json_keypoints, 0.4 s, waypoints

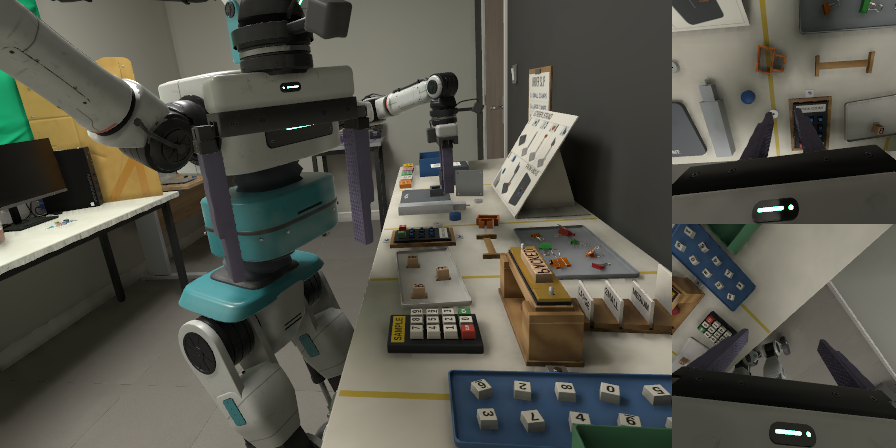R 385 -331 241, 0 0 -100, -48 -88 0, 128. L 269 429 121, 1 0 -100, 44 -90 0, 40. Base. Camera 639 -630 378, -55 78 -29, 83 54 -12
{"right": {"points": [385.3, -330.1, 360.6, 420.6, -265.7, 240.3, 349.7, -395.6, 240.9]}, "left": {"points": [267.9, 429.4, 240.9, 282.6, 402.7, 121.1, 256.2, 456.2, 120.8]}, "base": [0.0, 0.0, 0.000]}

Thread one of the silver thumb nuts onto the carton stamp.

{"right": {"points": [385.5, -329.9, 360.5, 420.9, -265.6, 240.1, 349.9, -395.5, 240.9]}, "left": {"points": [230.0, 446.1, 167.6, 246.6, 421.1, 47.7, 214.1, 471.0, 47.6]}, "base": [-0.2, 0.0, 0.000]}
